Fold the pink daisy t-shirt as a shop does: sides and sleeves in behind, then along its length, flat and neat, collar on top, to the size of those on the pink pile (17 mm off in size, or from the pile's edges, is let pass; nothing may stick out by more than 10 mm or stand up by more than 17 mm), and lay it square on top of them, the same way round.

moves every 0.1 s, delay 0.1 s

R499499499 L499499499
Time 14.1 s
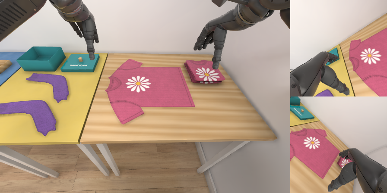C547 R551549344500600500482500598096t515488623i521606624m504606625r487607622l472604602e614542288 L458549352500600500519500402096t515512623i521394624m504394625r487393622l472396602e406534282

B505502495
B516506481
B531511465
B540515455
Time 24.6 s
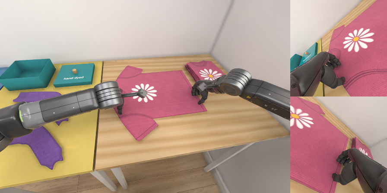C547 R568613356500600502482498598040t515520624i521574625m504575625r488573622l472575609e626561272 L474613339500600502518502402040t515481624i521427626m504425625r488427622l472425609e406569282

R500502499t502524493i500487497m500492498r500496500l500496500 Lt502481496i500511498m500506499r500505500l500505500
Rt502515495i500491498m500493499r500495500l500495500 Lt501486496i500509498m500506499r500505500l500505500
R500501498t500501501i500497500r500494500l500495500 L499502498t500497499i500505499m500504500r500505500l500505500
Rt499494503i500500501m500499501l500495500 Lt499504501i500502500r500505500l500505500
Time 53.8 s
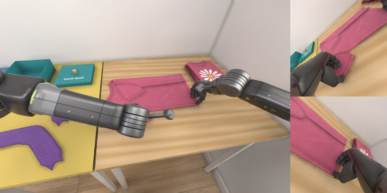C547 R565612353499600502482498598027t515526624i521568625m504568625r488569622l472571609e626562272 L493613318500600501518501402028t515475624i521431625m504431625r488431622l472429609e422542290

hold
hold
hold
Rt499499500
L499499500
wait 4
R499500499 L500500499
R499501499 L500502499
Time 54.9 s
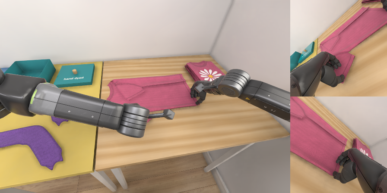C547 R565612353499600502482498598028t515525624i521568625m504568625r488569622l472571609e626562272 L493613318500600501518501402028t515475624i521431625m504431625r488431622l472429609e422542290

R499502499 L500503499
R500502499 L499503499
R500503499t500499500 L499503499
R500503499t501500500 L499503499
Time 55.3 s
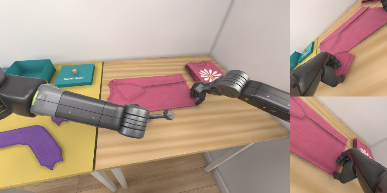C547 R565613353499600502482498598028t515525624i521568625m504568625r488569622l472571609e626562272 L493614318500600501518501402028t515475624i521431625m504431625r488431622l472429609e422543290

R499503499
Lt500500501
R500503500r500498500l501498500 L499502499
Rt501505499i500498500r500495500l501495500 Lm500501500
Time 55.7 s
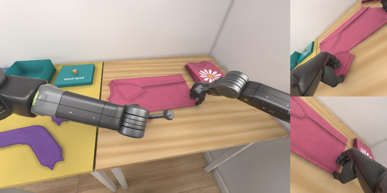C547 R565614354499600502482498598028t515525624i521568625m504568625r488569622l472571609e626562273 L493614318500600501518501402028t515475624i521431625m504431625r488431622l472429609e422543291

Rt501510498i500496499m500498500
R499503499t501512498i500495499
Rm500498500r500498500 L499502499
Rt500502500r500498500l500498500
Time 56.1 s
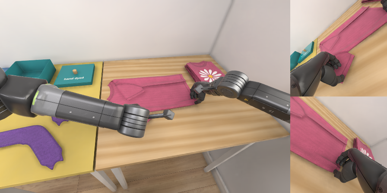C547 R565614354499600502482498598018t516533623i521565624m504567624r488564622l473566609e626562273 L494614318500600501518501402028t515474625i521431625m504432625r488431622l472429609e422543291

Rt500498501r500498500 L499502499501500500500t500501500
R500501498t499496501i500500501r500498500l500498500
Rt499496501l500498500 Lm500499500
Rt499496501m500499501r500498500
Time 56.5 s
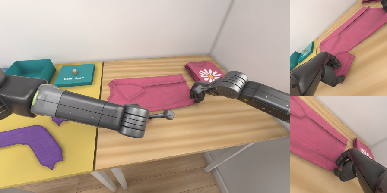C547 R565614354499600502482498598015t516535623i521564624m504566624r488562622l473564609e626562273 L494614318500600502518502402028t515475625i521431625m504432625r488431622l472429609e422543291

Rt500497501
Rl500499500
Rr500499500
Rt500499500m500499500l500499500 Lt500498500i500502500m500502500r500502500l500502500
Rt500504499i500497499m500498499 Lt501492498i500503499r500506500l500505500
R499503499t500509498i500495499m500497500 L499502500t502482495i500508498m500504499
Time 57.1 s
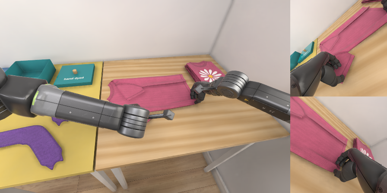C547 R565614354499600502482498598017t516532623i521564625m504564625r488560622l473562609e626562273 L494614318500600502518502402027t515475624i521432625m504432625r488432622l472431609e422543291

Rt501517494i500490497m500495498 L498502501t503472490i500513496m500507497l501504500
Rt503524490i499487496m501493498l500499500 L499501501t503472488i500515495m500508497r500502500
R500502499t503521490i499487495m501493498r500498500l500498500 L499500501i500512496m500507498r500502500l500502500
Rt503519491 L499500500t502485493m500505499r500503500l500503500
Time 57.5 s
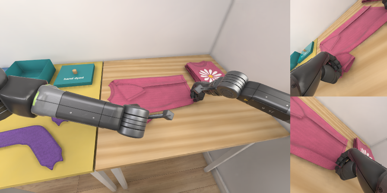C547 R565614354499600502482498598000t516544620i521558624m504559623r488559622l473561609e626562273 L493614319500600502518502402000t516453618i521441623m504440622r488438622l473435609e422543290

R500502499t503520490i500486495m500494498r500498500l500498500 L499501501i499513496m500504499r500503500l500503500
Rr500498500l500498500 L499502501t502485493m500503500r500503500l500503500
R499503500t503521490i499484495m500493498r500498500l500498500 L499502502t503484492i499515495m500504499r500503500l500503500
Rt503521489i499484494r500498500l500498500 Li499515495l500503500
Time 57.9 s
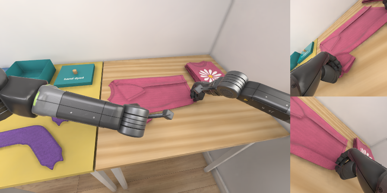C547 R565614354499600502482498598000t516545620i521558624m504558623r488557622l472559609e625563273 L493614319500600502518502402000t516452618i521441624m504443622r488441622l472439609e422544291

R499503500t503522489i499484494m500493498r500498500l500498500 L499502501t503483492m500504499r500502500
R499503500t503523488i499483493m500492497r500498500l500498500 L499502501t503482491i498515494m501505499r500502500l500502500
Rr500498500 L499503501i498516494r500502500l500502500
Rt503523488i499482493l500499500 Lt504481490m501506498r500502500l500502500
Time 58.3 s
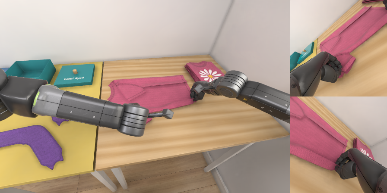C547 R565614355499600502482497598000t516545621i521558625m504556624r488554622l472556609e625563273 L493614320500600502518502402000t515452619i522442624m504444623r488444622l472442609e422544291

Rr500499500l500499500 L498502500r500502500
Rt503524488r500499500 Li498516494l500501500
R499503499m501493497r500499500l500499500 Lt504479489i498517494m500506498r500502500l500501500
Rt503524487 Ll500501500
Ri496482493r500499500l500499500 Lt505478488i500517493m500507497l500501500
Rm500492497 Lt505477488i500517493r500501500l500502500
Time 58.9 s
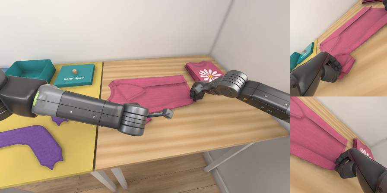C547 R565614355499600502482497598000t516546621i524557625m504555624r488552622l472554609e625563273 L493614320500600502518502402000t514453620i520443625m504445624r488447622l472444609e421544291

R499503499 Lt505477488
Rt505524487i500481492r500499500l500499500 Li498517493m501507497
Rt505525487 Lr500501500
Lt505477488m501508497
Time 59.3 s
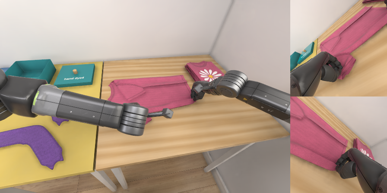C547 R565614355499600502482497598000t514546621i519557625m504554624r488552622l472554609e625563273 L493614321500600503518502402000t514452620i522444625m504445624r488448622l472446609e421544291

Rr500499500 Ll500501500
Ri499480491m501491496l500499500 L500501499r500501500
R499501499 L500499499t505478487i496516493m500509496
R499499499t505525486 L500495500499500500500
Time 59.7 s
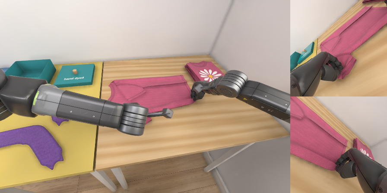C547 R565614355499600502482497598000t513546621i518558625m504555625r488550622l472552609e625563273 L493614321500600502518502402000t515451621i524446625m504445624r488449622l472447609e421544291

R500497500499500499500 L499490501r500501500
R499494500 L499486503499500501500t505477487l500501500
R499492501499500499500 L498485504499500500500
R498491501 L498486505499500500500
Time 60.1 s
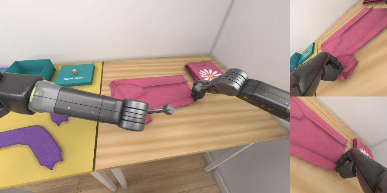C547 R565613355500600501482499598000t513546621i517558625m504555625r488550622l472552609e625562273 L493611321499600501518501402000t514451621i523446625m504446624r488450622l472448609e421542290

R499492501499500500500 L498488505499500500500
R499494501499500500500 L498491505499500500500
hold
R499498500
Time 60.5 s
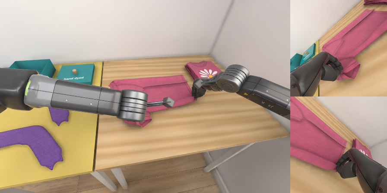C547 R565611355500600500482500598000t513546621i517558625m504555625r488550622l472552609e624562274 L492607323500600499518499402000t514451621i523446625m504446624r488450622l472448609e420540289

L500499499
hold
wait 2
R499498499 L499497501
R499497500 L498494502
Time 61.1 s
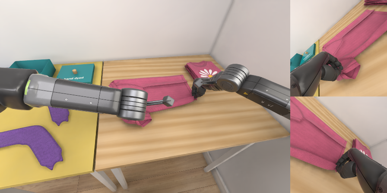C547 R565610355500600500482500598000t513546621i517558625m504555625r488550622l472552609e624562275 L493606323500600499518499402000t514451621i523446625m504446624r488450622l472448609e420540289

R499496501 L498491504
R499496501499500500500 L498491504499501500500
R499496501 L498491506
R499496501 L497490507499500499500
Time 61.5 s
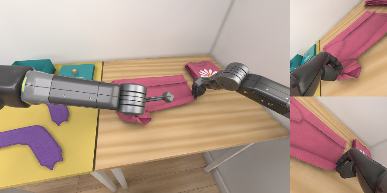C547 R565610356500600499482501598000t513546621i517558625m504555625r488550622l472552609e624562275 L492604325500600499518499402000t514451621i523446625m504446624r488450622l472448609e420538289

R498496502499500499500 L497489507
R498496502 L497489507499500499500
R498496502 L497489508e501492499
R500496502499500500500 L497489509499500500500
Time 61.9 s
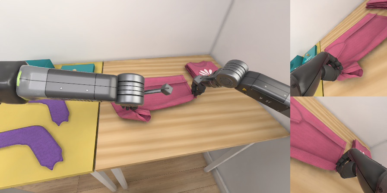C547 R564608357501600498482502598000t513546621i517558625m504555625r488550622l472552609e623562277 L491600328501600497518497402000t514451621i523446625m504446624r488450622l472448609e419537288

R499495503498499500500 L498489510499500500500
R499494503 L497489510
R498495503498500499500 L497489511499500499500
R498495503498500499500 L496489512498500499500
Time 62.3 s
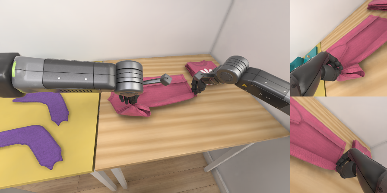C547 R564607358501600496482504598000t513546621i517558625m504555625r488550622l472552609e622562278 L491596332501600496518496402000t514451621i523446625m504446624r488450622l472448609e419534288

R498495504497500499500 L496489514
R499495504497500499500 L496489515498500500500
R498495505497500499500 L497488515498500500500
R498494505496500499500 L496488516497500499500
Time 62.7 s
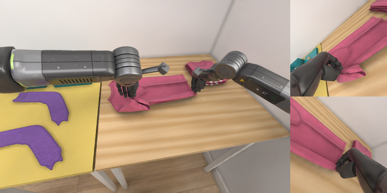C547 R564605360502600492482508598000t513546621i517558625m504555625r488550622l472552609e620562281 L489592338501600493518493402000t514451621i523446625m504446624r488450622l472448609e419533287

R498495505496500499500 L495489517497500499500
R498495505496500499500 L495491518497500499500
R499496505496500499500 L496493518497500500500
R498497505495500499500 L496495517497500500500
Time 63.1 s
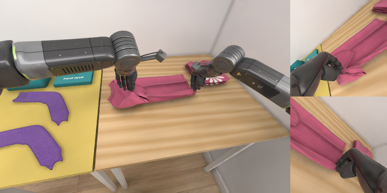C547 R563604362503599486482514597000t513546621i517558625m504555625r488550622l472552609e617562284 L488588345502599488518488402000t514451621i523446625m504446624r488450622l472448609e420533288

R498498505495500499500 L496498517497500499500e509501503
R498499504495500499500 L495501518498500499500
R499500504496500499500 L495504519498500499500
R499501504496500499500 L496507519497500499500
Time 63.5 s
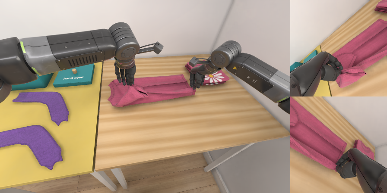C547 R563604364504598480482521596000t513546621i517558625m504555625r488550622l472552609e614562288 L487588352503599484517484403000t514451621i523446625m504446624r488450622l472448609e423534289

R499501504496500499500 L496509518497500499500
R498501503495500499500 L496510518497500500500
R498501503495500499500 L496510517498500500500
R498502503496500499500 L496510516498500500500
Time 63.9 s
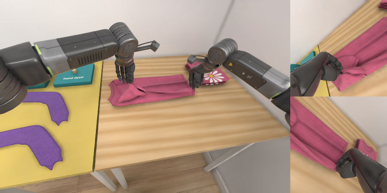C547 R563605365505596474482527595000t513546621i517558625m504555625r488550622l472552609e611562291 L485592359504598480517479404000t514451621i523446625m504446624r488450622l472448609e428538291

R499502502496500499500 L496510514
R499502501496500499500 L497509513499500499500
R499501501496500499500 L497508512499500499500
R499502500497500499500 L497509511
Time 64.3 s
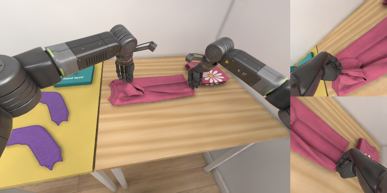C547 R563606366506595468483532593000t513546621i517558625m504555625r488550622l472552609e608562294 L484596365504597478517477404000t514451621i523446625m504446624r488450622l472448609e432541292

R499502500497500499500 L498509510499500500500
R499502500497500500500 L497508509
R499501500497500500500 L498508508
R500501500497500499500 L497508507500500500500
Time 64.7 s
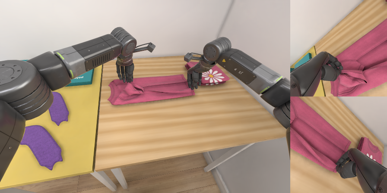C547 R562607366507593464483537591000t513546621i517558625m504555625r488550622l472552609e606562295 L484600369504597476517475405000t514451621i523446625m504446624r488450622l472448609e437544293

R499501500497500499500 L499507506
R499502500 L499507506499500500500
R499502500498500500500 L498507505
R499502499498500499500 L499507504
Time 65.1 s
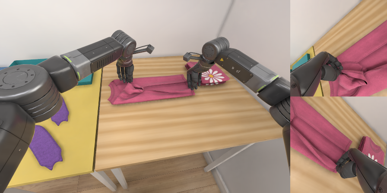C547 R562608367507592461483540590000t513546621i517558625m504555625r488550622l472552609e604562297 L483603372504597475517474405000t514451621i523446625m504446624r488450622l472448609e441547293

R499501499498500499500 L498506504
R499501499 L499505503
R500500499499500500500 L498503501
hold
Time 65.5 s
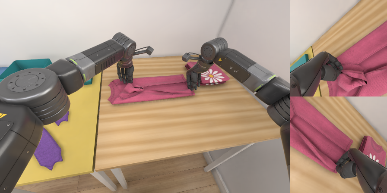C547 R562609367508591459483542589000t513546621i517558625m504555625r488550622l472552609e603562297 L483606374504597475517474405000t514451621i523446625m504446624r488450622l472448609e445549294

hold
hold
hold
hold
hold
L499498498
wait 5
R499499499 L499501499
R499500500 L499503501
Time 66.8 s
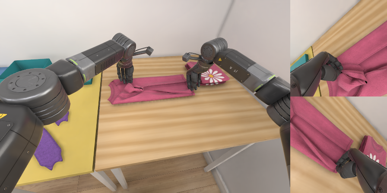C547 R562609367508591458483542589000t513546621i517558625m504555625r488550622l472552609e602562298 L483606374504597475517474405000t514451621i523446625m504446624r488450622l472448609e445549294

L499505502
R499500500 L499505503
R499500500 L498504502
Rt506525487 L498503501
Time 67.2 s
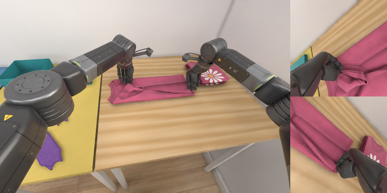C547 R562610367508591458483542589000t513546621i517558625m504555625r488550622l472552609e602562298 L483608375504597475517474405000t514451621i523446625m504446624r488450622l472448609e447551294

Rt505516492i503484494m500495497r500503500l500503500 L499502500t504486492i497510495m501504497r500497500l500497500
Rt503500500i503495498m500501499r500508500l500506500 L500501499500500499500t502503500i498500499m500498500r500492500l500493500
Rt501487503i503503500m500506500r500511500l501507500 Lt501515504i499493501m500493501r500490500l500490500
Rt500485503i501504500m500507501l500507500 Lt501518504i499492501m500493501l501493500
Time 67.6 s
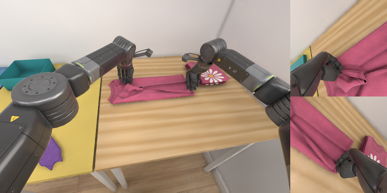C547 R562610367508591458483542589000t515546622i520558626m504555625r488553622l472555609e602562298 L483609376505597475517474405000t514452620i522446624m504445624r488447622l472445609e449552293

Rt500485503m500506501l500507500 L498498498t500514503r500495500l500494500
Rt500494501i500502500m500502500 Lt500505501l500497500
Rt500499500
Rt500500499i500502500m500501500r500502500l500502500 Lt500502500i500498500m500498500r500497500l500497500
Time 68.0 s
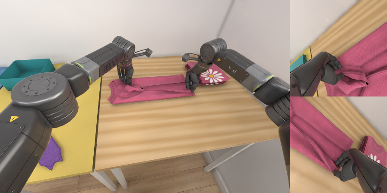C547 R562610367508591458483542589017t515530625i521562626m504562625r488562622l472563609e602562298 L482609376505597474517474405015t515468624i521438625m504438625r488438622l472436609e449552293

Rt500495500i500506500m500506500r500507500l500506500 Lt500506500i500494500m500494500r500494500l500494500
Rt500495500 Lr500494500l500494500
hold
hold
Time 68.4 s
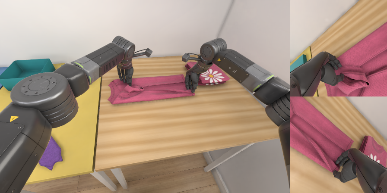C547 R562610367508591458483542589024t515527624i521567626m504567625r488567622l472569609e602562298 L482609376505597475517474405024t515473625i521433625m504433625r488433622l472431609e449552293

hold
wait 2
R498496497506501501500t500495500i500505500m500505500r500505500l500505500 L499499498503500501500
R497493495511501502500t500490500i500510500m500510500r500510500l500510500 L500499498506500502500
R497491493515500502500 L500498498509499502500
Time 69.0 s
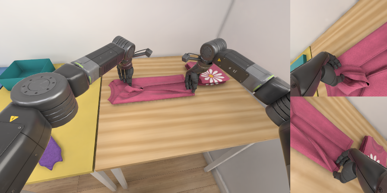C547 R562610367507591460484541590029t515525624i521569626m504569625r488570622l472571609e603563297 L482609376505597475517475405027t515474625i521432625m504432625r488431622l472430609e448552293

R497492493515500503500 L500498498509499502500
R497494493515500503500 L499499499509500502500
R497496494514500503500 L500499499508500501500e489506499
R497497495513500502500 L500499500508500501500
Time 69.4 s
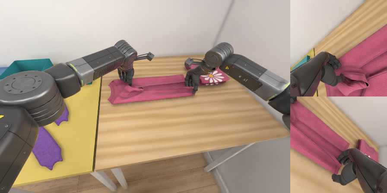C547 R561608366504598479483522596046t515516624i521578626m504578625r488578622l472580609e611563290 L483609377502599487518487403027t515474625i521432625m504432625r488431622l472430609e441551294

R496498495513500502500 L500500499509500501500
R497500495514500503500 L500500500509500502500
R497501495515500503500 L501499500510500502500
R498502496515500503500 L501499500510500501500
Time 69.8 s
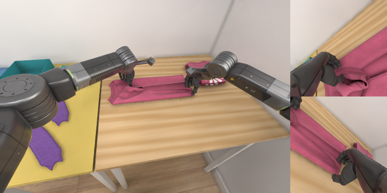C547 R560608365501600497482503598046t515516624i521578626m504578625r488579622l472580609e617564284 L483610378500600498518498402027t515474625i521432625m504432625r488431622l472430609e436553293

R497503496515500503500 L501500500509500501500
R498503496512500502500 L500500501507500501500
R498503497509500502500 L501499501506500501500
R498501499505500501500 L500499502504500501500
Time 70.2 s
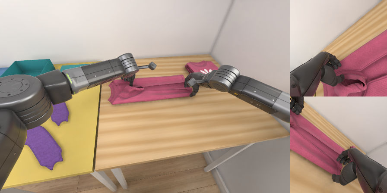C547 R559609365497599516483484597046t515516624i521578626m504578625r488579622l472580609e621565278 L483610379498599510518510402027t515474625i521432625m504432625r488431622l472430609e433553293

L500500502
R499499501 L499499503501500500500
R499499503 L500499504501500500500
R498499505 L500498505
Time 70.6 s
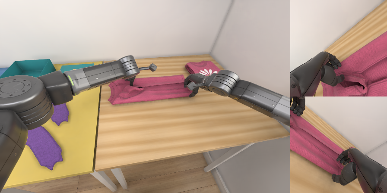C547 R559610365496598520483479596046t515516624i521578626m504578625r488579622l472580609e622566277 L483610380497599514518514403027t515474625i521432625m504432625r488431622l472430609e434554293

R498498507 L500498505501500500500
R498499508 L499499504
R498498509 L499499505501500500500
R497498510 L499499505501500500500
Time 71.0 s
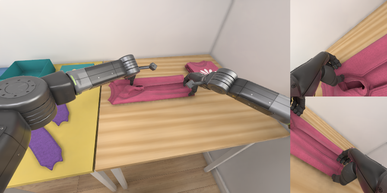C547 R558610368496598520483480596046t515516624i521578626m504578625r488579622l472580609e620567279 L483610383497599515518515403027t515474625i521432625m504432625r488431622l472430609e435554293

R498498511 L499498506e507508501
R497499512 L499499506501500500500e507510500
R497499512 L499499506e508510500
R497498512 L500498506
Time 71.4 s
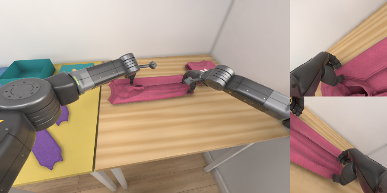C547 R557610372496598520483480596047t515516624i521578626m504578625r488579622l472580609e618567281 L483610385497599515518516403027t515474625i521432625m504432625r488431622l472430609e438556293

R497499512 L499499505501500500500
R498499512 L499499505
R497499513 L499498505
R497498512 L499498505
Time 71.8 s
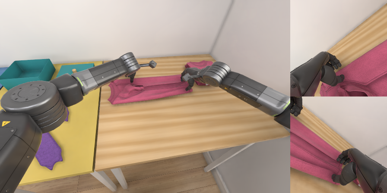C547 R557610378496598520483480596047t515516624i521578626m504578625r488579622l472580609e615568285 L483610388497599516518517403027t515474625i521432625m504432625r488431622l472430609e440558293

R497498511 L499498504
R498498510 L499499504
R498498510 L499499504
R497498509 L499499503
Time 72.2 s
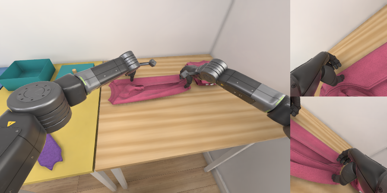C547 R556610382496598520483480596047t515516624i521578626m504578625r488579622l472580609e612569288 L483610390497599516518517403027t515474625i521432625m504432625r488431622l472430609e443558293

R498499508 L499498502
R498499507 L499498501
R498499505 L499498501
R499497504 L499498500
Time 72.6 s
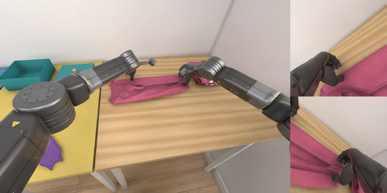C547 R555610386496598520483480596047t515516624i521578626m504578625r488579622l472580609e610569290 L483610392497599516518517403027t515474625i521432625m504432625r488431622l472430609e445558293

R499496503 L499497500
R499493502 L499494499
R498491502 L499490499
R499488502499500500500 L499487499
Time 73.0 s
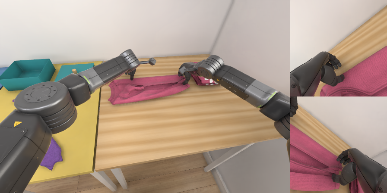C547 R555609388496598520483480596047t515516624i521578626m504578625r488579622l472580609e609569291 L483609392497599516518517403027t515474625i521432625m504432625r488431622l472430609e446558293

R499486502 L499486499
R499484501499500500500 L499485499
R498483500499500499500 L499484498
R499482500499500499500 L499482498
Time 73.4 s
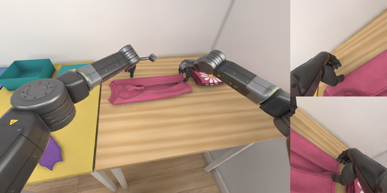C547 R555605389496598519483481597047t515516624i521578626m504578625r488579622l472580609e608567292 L483605393497599516518517403027t515474625i521432625m504432625r488431622l472430609e445556293

R499484500499500500500 L499483499
R500488500499500500500 L499488499
hold
R499498499
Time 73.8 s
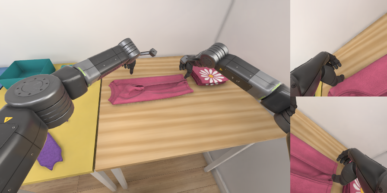C547 R555599389497598517483482597047t515516624i521578626m504578625r488579622l472580609e607565293 L483599393497599517518517403027t515474625i521432625m504432625r488431622l472430609e445553294

hold
hold
L501499495500502500500t500502500i500498500m500498500r500498500l500498500
L504500491499504500500
